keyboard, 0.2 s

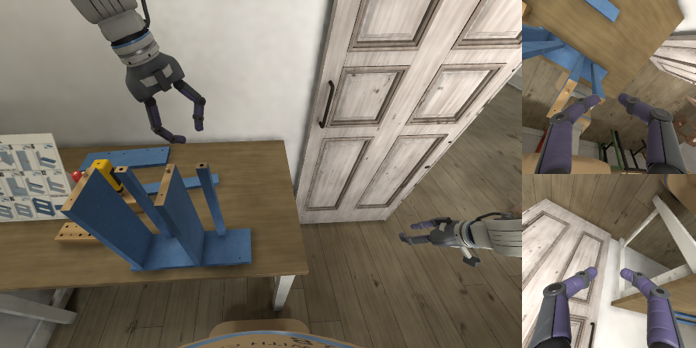R 445 589 293, -18 86 48, -87 9 -49, 34, tips 0 -26 146, 0 25 146. L -150 269 357, 23 97 4, 71 -19 67, 27, tips 0 22 146, 0 -21 146. Base. Camera 675, 0 75 66, 100 0 0

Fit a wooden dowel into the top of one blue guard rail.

L> a3 r7 w50 i3 q9 l8 x7
